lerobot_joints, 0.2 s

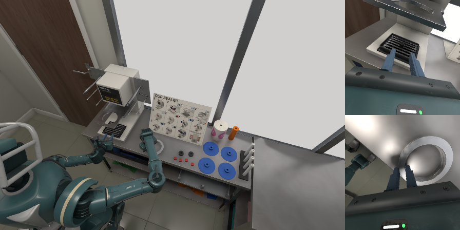R joints 66 52 -74 89 -104 86 -24, 496 -304 6, 0 1 -100, 86 -51 0, 16. L joints 29 -1 -66 101 -43 -96 -111, 484 -16 72, 91 24 -33, 25 -97 0, 36. Torso joints 341. Base. Camera -14 -605 1077, 62 17 -76, 30 -95 3
{"right_j1.pos": 66.2, "right_j2.pos": 52.1, "right_j3.pos": -74.2, "right_j4.pos": 88.8, "right_j5.pos": -103.9, "right_j6.pos": 86.2, "right_j7.pos": -23.9, "right_grip.pos": 15, "left_j1.pos": 29.1, "left_j2.pos": -0.7, "left_j3.pos": -66.3, "left_j4.pos": 100.6, "left_j5.pos": -43.3, "left_j6.pos": -96.1, "left_j7.pos": -110.6, "left_grip.pos": 32, "t1.pos": 340.7, "forward.pos": 0.0, "left.pos": 0.0, "turn_left.pos": 0.0}

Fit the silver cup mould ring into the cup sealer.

{"right_j1.pos": 66.2, "right_j2.pos": 52.1, "right_j3.pos": -74.2, "right_j4.pos": 88.8, "right_j5.pos": -104.0, "right_j6.pos": 86.2, "right_j7.pos": -23.9, "right_grip.pos": 0, "left_j1.pos": 29.1, "left_j2.pos": -0.7, "left_j3.pos": -66.3, "left_j4.pos": 100.6, "left_j5.pos": -43.3, "left_j6.pos": -96.1, "left_j7.pos": -110.6, "left_grip.pos": 32, "t1.pos": 340.7, "forward.pos": 0.0, "left.pos": -0.1, "turn_left.pos": 0.0}
